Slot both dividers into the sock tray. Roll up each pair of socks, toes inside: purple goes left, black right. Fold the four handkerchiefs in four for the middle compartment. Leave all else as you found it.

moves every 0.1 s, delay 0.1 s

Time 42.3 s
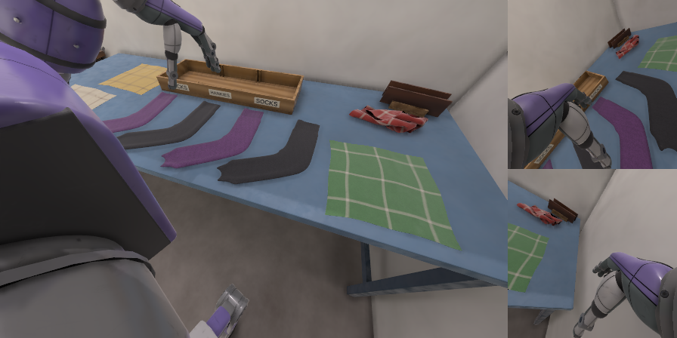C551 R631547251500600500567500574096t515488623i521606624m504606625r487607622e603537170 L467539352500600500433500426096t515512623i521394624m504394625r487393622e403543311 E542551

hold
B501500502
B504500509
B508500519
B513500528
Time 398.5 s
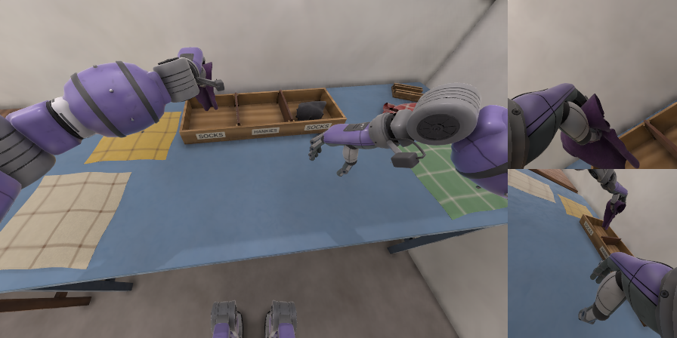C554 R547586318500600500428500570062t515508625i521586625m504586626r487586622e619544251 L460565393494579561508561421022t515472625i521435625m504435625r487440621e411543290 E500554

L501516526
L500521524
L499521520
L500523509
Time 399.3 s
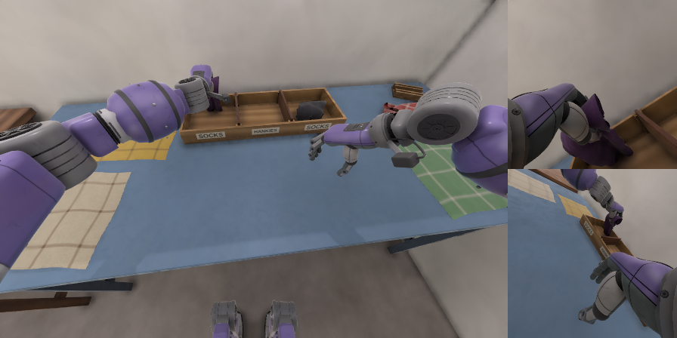C554 R547586318500600500428500570062t515508625i521586625m504586626r487586622e619544251 L460582399494580559508559420022t515472625i521435625m504435625r487440621e417550292 E500554

L503521479490500499500
L502519485488500499500
L501515490487500499500
L501513493487500499500
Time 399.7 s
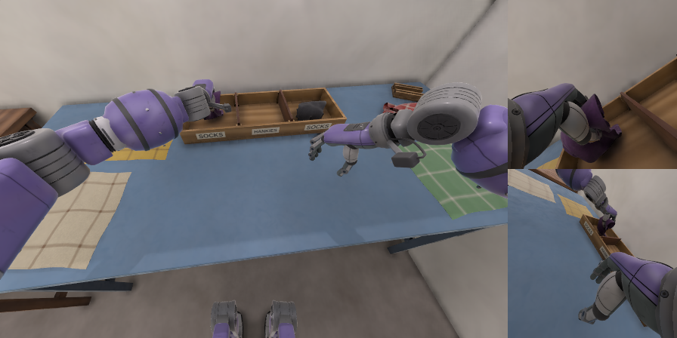C554 R547586318500600500428500570062t515508625i521586625m504586626r487586622e619544251 L461591391495589545509545411022t515472625i521435625m504435625r487440621e415550291 E500554

L501513495487500498500
L500513497487500498500
L500511498487500499500e508490507
L500509500487500499500
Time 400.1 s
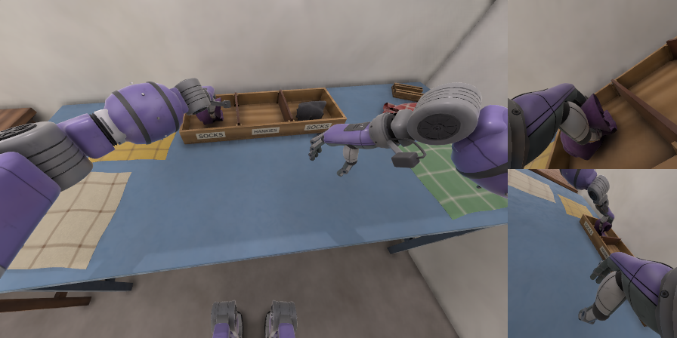C554 R547586318500600500428500570062t515508625i521586625m504586626r487586622e619544251 L461596389497596529510529405022t515472625i521435625m504435625r487440621e417549292 E500554

L500508501487500499500
L500508502487500499500
L500507503487500499500
L500506504488500499500
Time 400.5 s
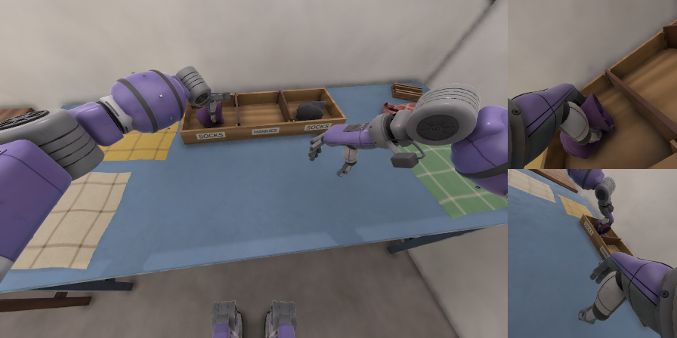C554 R547586318500600500428500570062t515508625i521586625m504586626r487586622e619544251 L462601389499600507510507401022t515472625i521435625m504435625r487440621e425545297 E500554

L500506503489500499500
L499505502492500499500
L499503502494500499500
hold
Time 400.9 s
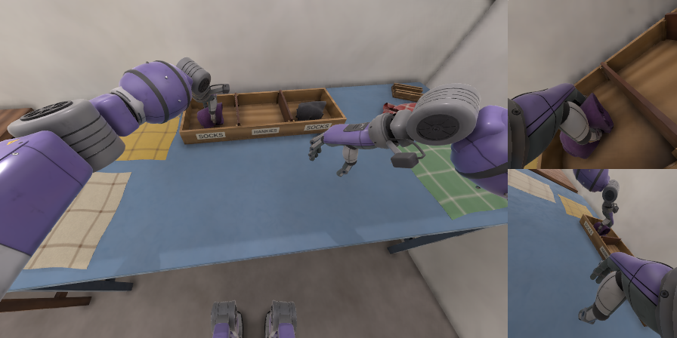C554 R547586319500600500428500570062t515508625i521586625m504586626r487586622e619544251 L461603389501600495510495401022t515472625i521435625m504435625r487440621e431544299 E500554

hold
L500500500
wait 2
Lt500501499i500499500m500498500r500497500
Lt500504499i500495500m500495500r500491500
